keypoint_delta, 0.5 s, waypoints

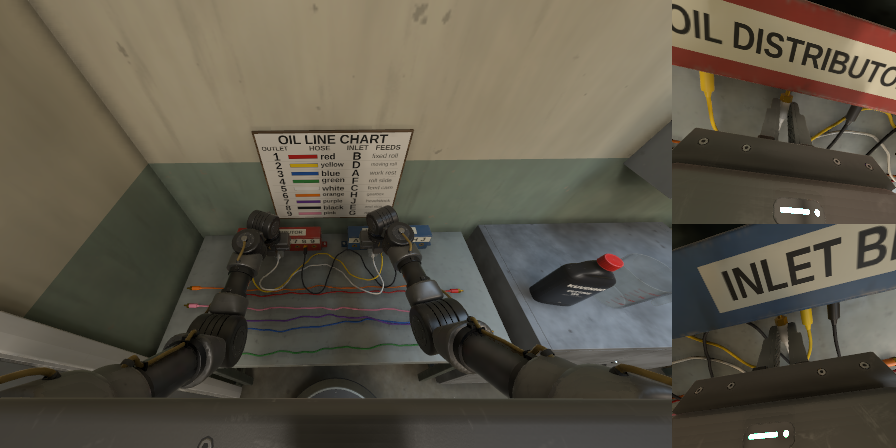R 135 732 467, 0 100 9, 100 0 2, 12. L -210 731 462, 0 99 14, 100 0 2, 12. Base. Head 0 50. Camera 771, 0 77 64, 100 0 0

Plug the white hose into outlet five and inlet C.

R499500527511500501487500501 L500500527487500500511500500 B500500500
